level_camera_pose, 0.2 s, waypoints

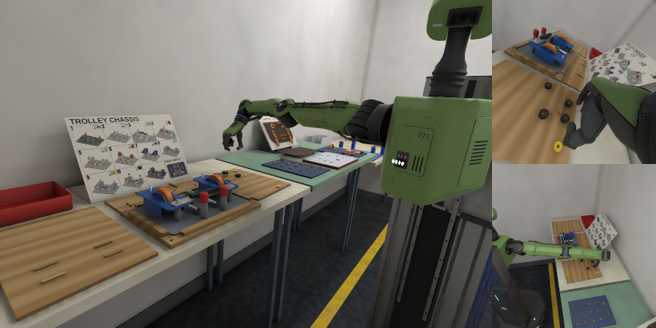R -42 266 1205, 5 100 -6, -71 -1 -70, 26, tips 16 19 108, 16 75 108, 6 43 75, -10 40 66. Base. Camera 383, 2 26 97, 100 -6 0
R489567551505600494429499430026t500500500i500500500m500500500r500500500 B500500500

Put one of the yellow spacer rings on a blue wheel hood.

R491572560502600497419500441019t500504498i500496500m500500499
